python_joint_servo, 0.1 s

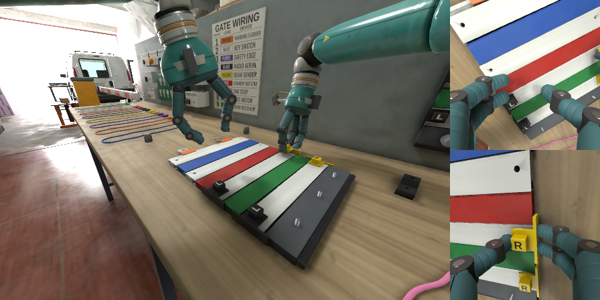R joints 88 32 -63 37 -86 94 -110, 595 -166 892, -20 19 -96, 63 -72 -28, 24, tips 0 -21 146, 12 20 146, -12 21 146. L joints 85 42 -59 93 -94 84 -8, 503 27 966, 7 -27 -96, 26 -93 28, 37, tips 0 28 146, 12 -26 146, -12 -27 147. Torso joints 471. Base. Head 0 24. Camera 200 0 1056, 91 0 -41, 0 -100 0
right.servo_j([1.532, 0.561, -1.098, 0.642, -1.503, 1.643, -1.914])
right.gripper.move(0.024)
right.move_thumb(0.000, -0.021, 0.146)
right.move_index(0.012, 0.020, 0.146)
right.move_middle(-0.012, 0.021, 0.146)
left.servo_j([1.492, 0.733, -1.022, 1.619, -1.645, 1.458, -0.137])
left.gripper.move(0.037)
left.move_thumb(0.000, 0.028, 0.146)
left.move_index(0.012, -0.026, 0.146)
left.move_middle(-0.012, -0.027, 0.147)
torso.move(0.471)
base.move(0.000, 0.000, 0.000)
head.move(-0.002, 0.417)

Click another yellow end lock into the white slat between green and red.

right.servo_j([1.523, 0.561, -1.100, 0.650, -1.504, 1.634, -1.911])
right.gripper.move(0.009)
right.move_thumb(0.000, -0.006, 0.141)
right.move_index(0.012, 0.008, 0.142)
right.move_middle(-0.012, 0.011, 0.143)
left.gripper.move(0.038)
left.move_thumb(0.000, 0.028, 0.145)
left.move_middle(-0.012, -0.026, 0.147)
head.move(-0.005, 0.417)
